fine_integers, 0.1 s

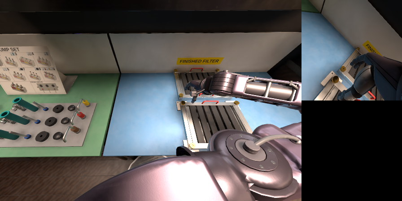R 343 -325 160, 0 0 -100, 97 -24 0, 71, tips 13 -2 104, 20 81 105, 5 81 105, -8 34 55, -18 33 50. Base. Head -20 56. Camera 117 -28 572, 53 -19 -83, -34 -94 0
34300,-32485,16012,-24645,-19393,-16,7055,1253,-223,10412,2027,8089,10542,511,8095,10509,-817,3374,5518,-1786,3264,4999,0,0,0,-3493,9759

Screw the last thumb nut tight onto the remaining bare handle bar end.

done
